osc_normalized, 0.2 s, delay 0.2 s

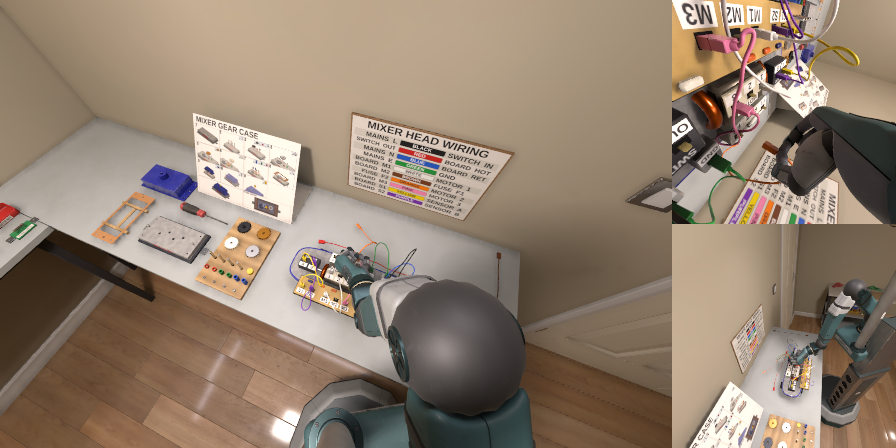R 63 565 161, 55 69 -47, -79 61 -3, 0, tips 18 39 107, 19 51 108, 7 45 62. Base. Head 82 58. Camera -50 241 855, 7 52 -85, 99 -14 0

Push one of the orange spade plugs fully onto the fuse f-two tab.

[-0.001, -0.006, -0.035, 0.025, -0.067, 0.035, 1.00, 0.000, 0.000, 0.000, 0.000, 0.000, 0.000, 0.000, 0.000, 0.000, 0.000, 0.000, 0.000, 0.000, 0.000]
